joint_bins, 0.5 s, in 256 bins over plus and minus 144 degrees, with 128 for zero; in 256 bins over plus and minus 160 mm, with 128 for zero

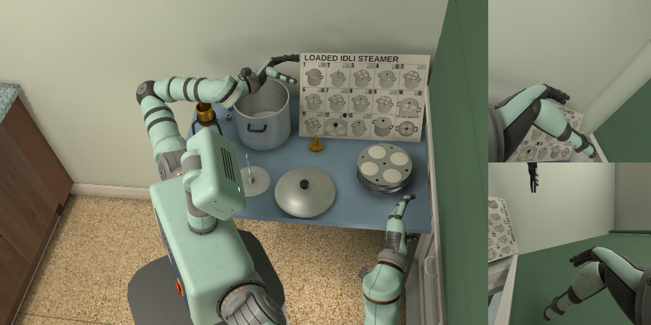R joints 34 88 -20 136 -3 -22 77, 479 -180 370, 86 32 -40, 14 61 78, 81, tips 13 -10 103, 18 89 104, 3 90 105. L joints -9 89 42 142 -164 72 -43, 444 339 440, 86 -51 -9, -51 -86 2, 81, tips 13 10 103, 18 -89 104, 3 -89 105. Torso joints 250. Base. Camera -11 -649 1412, 16 60 -78, 91 -39 -12

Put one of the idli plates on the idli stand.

134 113 117 127 165 107 153 255 128 128 128 128 128 128 128 128 128 128 128 128 128 128 128 128 255 128 128 128 128 128 128 128 128 128 128 128 128 128
